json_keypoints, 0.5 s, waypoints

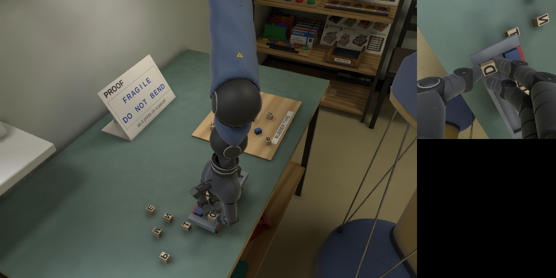R 722 78 84, 12 -6 -99, 43 -89 11, 11, tips 0 -18 176, 15 22 179, -15 10 175. Camera 782 595 797, -7 -75 -66, -99 14 -4
{"arm": {"points": [708.5, 86.1, 202.5, 715.7, 92.4, 81.8, 729.2, 64.5, 85.2], "thumb": [0.0, -17.5, 176.2], "index": [15.2, 22.1, 179.1], "middle": [-15.2, 10.3, 175.1]}}

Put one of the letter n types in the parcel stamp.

{"arm": {"points": [708.5, 86.2, 203.1, 714.6, 94.5, 82.2, 730.0, 62.7, 86.0], "thumb": [0.0, -20.0, 176.2], "index": [15.2, 23.0, 178.9], "middle": [-15.2, 12.0, 175.1]}}
